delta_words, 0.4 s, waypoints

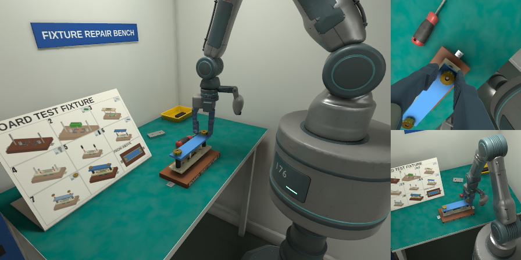R 50 374 767, 0 100 0, 98 0 -18, 38. Base. Camera 483, 0 43 90, 100 0 0

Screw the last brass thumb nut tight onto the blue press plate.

R left 5 away 9 ccw 46 B500500500
